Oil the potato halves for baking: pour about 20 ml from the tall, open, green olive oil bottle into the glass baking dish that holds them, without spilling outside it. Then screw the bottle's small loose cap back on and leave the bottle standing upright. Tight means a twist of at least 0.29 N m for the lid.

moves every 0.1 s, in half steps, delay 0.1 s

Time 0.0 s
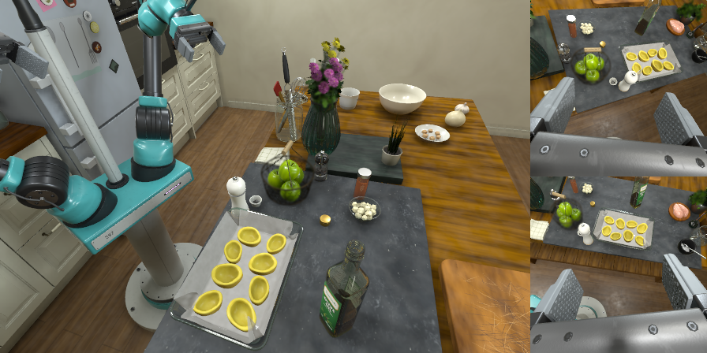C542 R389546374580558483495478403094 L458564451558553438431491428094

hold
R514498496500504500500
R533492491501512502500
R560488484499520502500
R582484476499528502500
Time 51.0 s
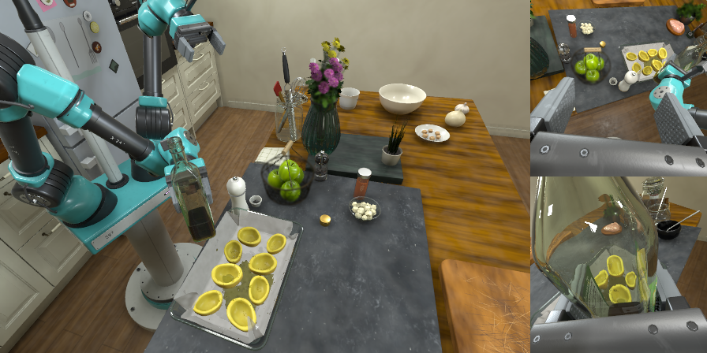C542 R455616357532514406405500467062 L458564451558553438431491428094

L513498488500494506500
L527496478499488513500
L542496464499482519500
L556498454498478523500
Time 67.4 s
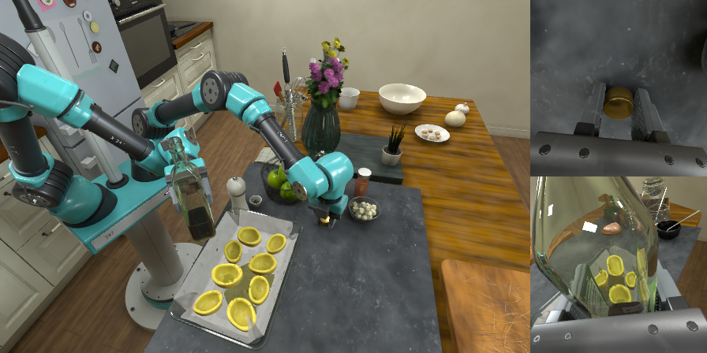C542 R455616357532514406405500467062 L537669385500600500586500448032

hold
hold
hold
hold
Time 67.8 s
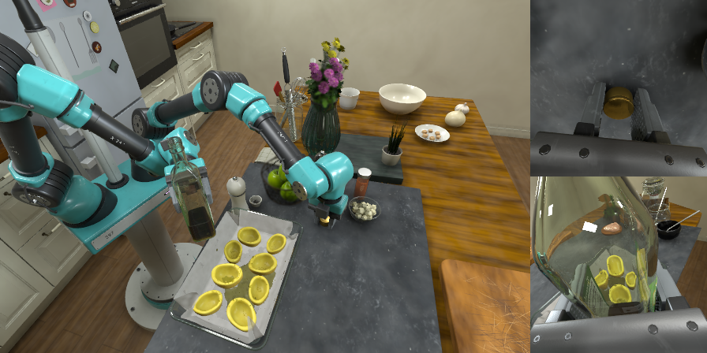C542 R455616357532514406405500467062 L537669385500600500586500448032

hold
hold
hold
hold
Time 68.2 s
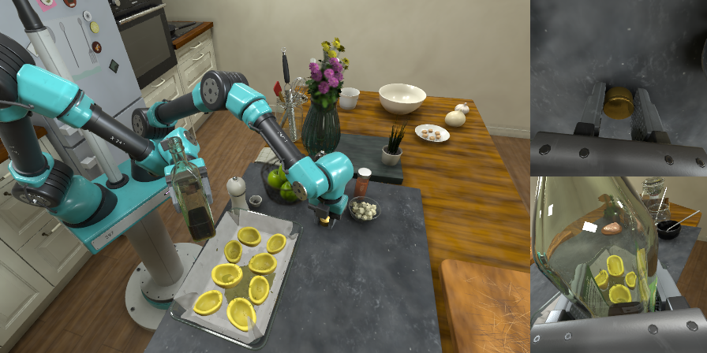C542 R455616357532514406405500467062 L537669385500600500586500448032

hold
hold
hold
hold
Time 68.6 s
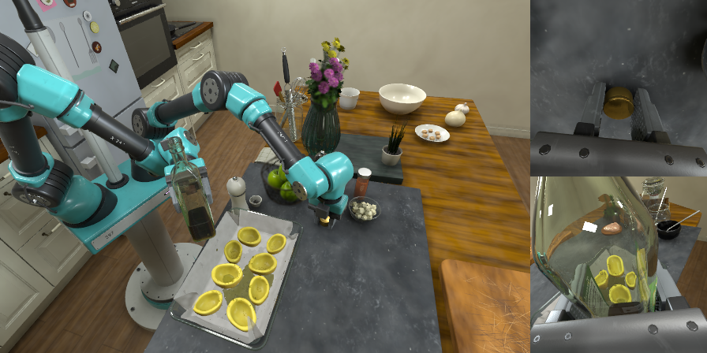C542 R455616357532514406405500467062 L537669385500600500586500448032

hold
hold
hold
hold
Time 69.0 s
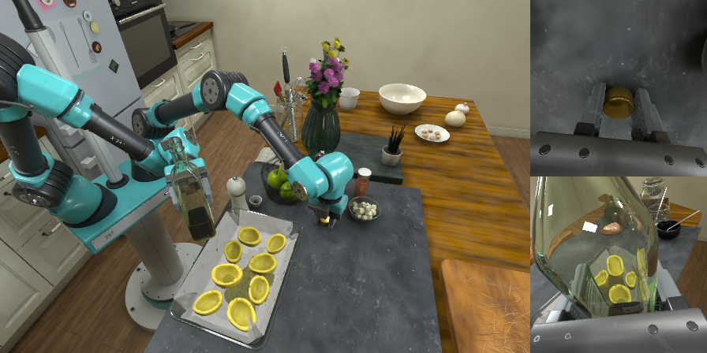C542 R455616357532514406405500467062 L537669385500600500586500448032

hold
hold
hold
hold
